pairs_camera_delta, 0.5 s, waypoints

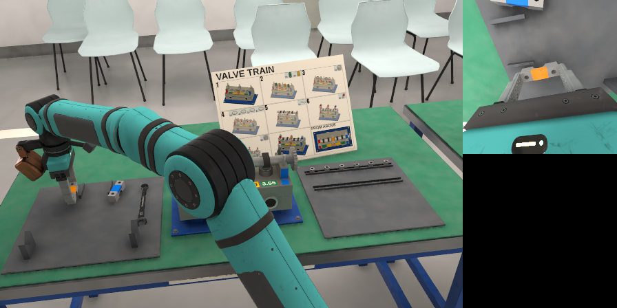R -435 94 1151, 5 85 53, 19 51 -84, 72. Camera 1500, -5 -85 -53

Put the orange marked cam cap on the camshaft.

position x=+130 y=-87 z=-73 rotation rx=+0.4 ry=+1.2 rz=+1.0 grip=-10
